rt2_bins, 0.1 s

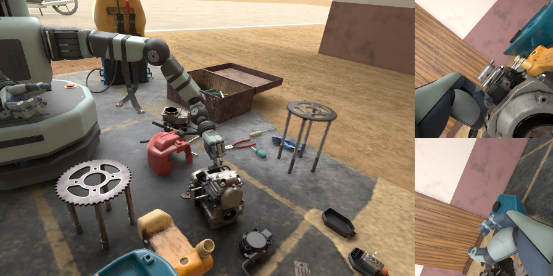R 473 110 422, 48 83 29, 86 -37 -37, 34, tips 13 16 105, 19 63 105, 6 62 105, -9 34 55. L 546 536 151, 57 -5 -82, -81 8 -58, 0, tips 18 -37 68, 14 -41 105, 5 -37 62, -8 -34 56. Camera 1103 145 646, -73 46 -51, 50 86 6

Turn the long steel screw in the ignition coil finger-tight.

0 128 128 128 128 128 128 149 128 128 128 128 128 128 128 128 128 128 128 128 128 129 130 128 128 128 255 128 128 128 128 128 128 128 128 128 128 128 128
